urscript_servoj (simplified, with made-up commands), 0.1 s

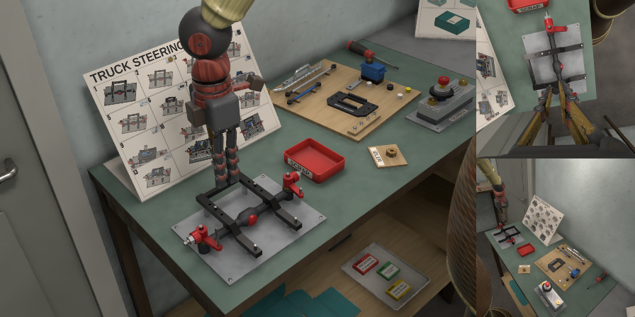R joints -46 27 32 85 0 36 -39, 442 430 1034, 0 -1 -100, -100 7 0, 15. Torso joints 415. Base. Camera -200 773 1621, 68 -40 -61, -55 -83 -7
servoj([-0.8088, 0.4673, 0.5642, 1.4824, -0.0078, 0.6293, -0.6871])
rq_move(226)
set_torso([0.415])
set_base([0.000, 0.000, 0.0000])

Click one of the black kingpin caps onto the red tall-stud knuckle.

servoj([-0.8760, 0.5404, 0.5380, 1.4025, 0.0069, 0.6623, -0.6230])
rq_move(255)
